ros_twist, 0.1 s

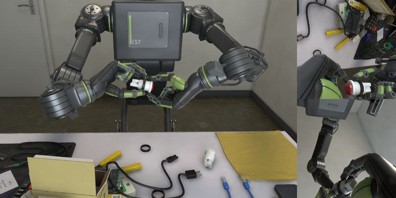R 494 -28 242, 0 97 -22, -77 14 62, 27, tips 16 26 124, 24 67 125, 6 68 125, -10 41 57, -22 41 51. L 497 1 234, -48 -87 6, -23 19 95, 15, tips 16 -25 124, 16 -66 125, 7 -45 63, -10 -43 56, -22 -42 51. Camera 1144 -31 499, -91 3 -42, 3 100 1

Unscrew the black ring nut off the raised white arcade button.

right_twist: {linear: {x: 0.003, y: -0.003, z: 0.002}, angular: {x: 0.01, y: 0.22, z: -0.04}}
right_gripper: {position: 0.025}
right_thumb: {thumb_x: -0.002, thumb_y: -0.042, thumb_z: 0.006}
right_index: {index_x: -0.003, index_y: 0.021, index_z: 0.000}
right_middle: {middle_x: -0.001, middle_y: 0.031, middle_z: 0.006}
right_ring: {ring_x: 0.000, ring_y: 0.000, ring_z: 0.000}
right_little: {little_x: 0.000, little_y: 0.000, little_z: 0.000}
left_twist: {linear: {x: 0.000, y: 0.000, z: 0.000}, angular: {x: 0.03, y: -0.21, z: 0.04}}
left_gripper: {position: 0.000}
left_thumb: {thumb_x: 0.000, thumb_y: 0.000, thumb_z: 0.000}
left_index: {index_x: 0.000, index_y: 0.000, index_z: 0.000}
left_middle: {middle_x: 0.000, middle_y: 0.000, middle_z: 0.000}
left_ring: {ring_x: 0.000, ring_y: 0.000, ring_z: 0.000}
left_little: {little_x: 0.000, little_y: 0.000, little_z: 0.000}
